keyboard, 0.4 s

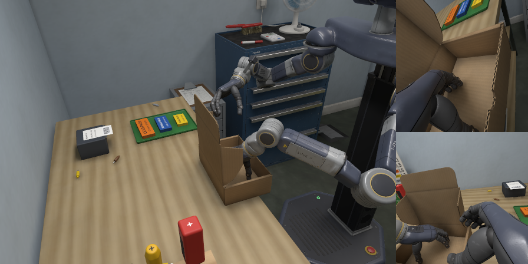R 86 503 909, 5 62 -78, -96 -17 -20, 64, tips 15 7 125, 21 86 126, 4 85 125, -13 87 122, -28 87 110. L 92 663 753, 0 100 -1, 87 0 -50, 89, tips 15 5 124, 21 -98 126, 4 -100 125, -12 -99 122, -27 -97 106. Base. Camera 1480, -3 54 84, 100 6 0

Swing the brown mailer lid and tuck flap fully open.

R> a9 r41 s36 i4 e5 j12 x28 thumb 0 11 0 index 0 -12 0 middle 0 -7 0 ring 0 -9 0 little 0 -6 0 L> x1 middle 0 1 1
